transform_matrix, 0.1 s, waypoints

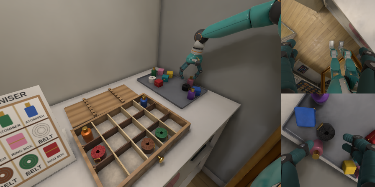R 173 -722 941, 8 1 -100, 99 9 9, 60, tips 0 -39 146, 12 38 147, -12 38 147. L 465 201 1059, 1 0 -100, 0 -100 0, 126, tips 0 75 145, 12 -74 147, -12 -74 147. Base. Camera 339 27 1323, 15 -80 -58, -98 -17 -2
right matrix: -0.094 0.992 0.085 0.173 0.996 0.094 0.006 -0.722 -0.002 0.085 -0.996 0.941; gripper: 0.060; thumb: 0.000 -0.039 0.146; index: 0.012 0.038 0.147; middle: -0.012 0.038 0.147
left matrix: 1.000 0.001 0.006 0.465 0.001 -1.000 -0.001 0.201 0.006 0.001 -1.000 1.059; gripper: 0.126; thumb: 0.000 0.075 0.145; index: 0.012 -0.074 0.147; middle: -0.012 -0.074 0.147
base: 0.000 0.000 0.000

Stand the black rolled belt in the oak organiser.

right matrix: -0.094 0.992 0.085 0.172 0.996 0.094 0.006 -0.721 -0.002 0.085 -0.996 0.927; gripper: 0.059
left matrix: 1.000 0.001 0.000 0.466 0.001 -1.000 0.000 0.201 0.000 0.000 -1.000 1.059
base: -0.001 0.000 -0.001
